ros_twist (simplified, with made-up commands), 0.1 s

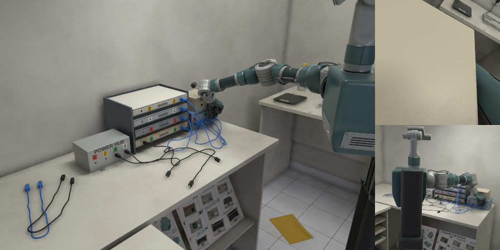R 557 -612 50, 16 -12 -98, -57 -82 0, 8, tips 9 38 123, 21 60 125, 6 62 125, -10 43 56, -22 42 51. Base. Camera 304 928 639, 23 -90 -38, -97 -24 -1

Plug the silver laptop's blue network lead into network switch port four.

twist: {linear: {x: -0.057, y: -0.008, z: -0.011}, angular: {x: 0.03, y: 0.06, z: -0.03}}
gripper: {position: 0.000}
thumb: {thumb_x: 0.000, thumb_y: 0.000, thumb_z: 0.000}
index: {index_x: 0.000, index_y: 0.000, index_z: 0.000}
middle: {middle_x: 0.000, middle_y: 0.000, middle_z: 0.000}
ring: {ring_x: 0.000, ring_y: 0.000, ring_z: 0.000}
little: {little_x: 0.000, little_y: 0.000, little_z: 0.000}
cmd_vel: {linear: {x: 0.000, y: 0.000}, angular: {z: 0.00}}
